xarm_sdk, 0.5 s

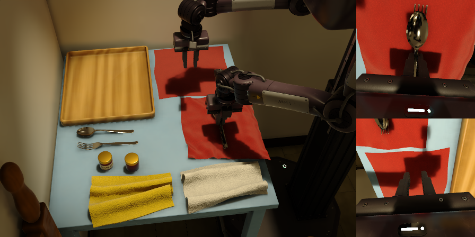R 379 -222 132, 0 0 -100, 100 0 0, 24. L 301 -42 28, 3 -10 -99, -100 -1 -3, 6. Base. Camera 549 809 1039, -8 -65 -75, -99 12 0
right.set_servo_cartesian([379.4, -221.9, 132.2, -179.8, 0.0, 89.8])
right.set_gripper_position(183)
left.set_servo_cartesian([301.3, -42.3, 27.6, -178.2, -6.0, -89.9])
left.set_gripper_position(44)
base.move(0.0, 0.0, 0.0)

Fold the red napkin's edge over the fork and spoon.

right.set_servo_cartesian([379.3, -221.7, 132.3, -179.9, 0.0, 89.8])
left.set_servo_cartesian([301.2, -42.3, 27.3, -178.2, -6.0, -89.9])
left.set_gripper_position(168)
base.move(-0.1, 0.0, 0.0)
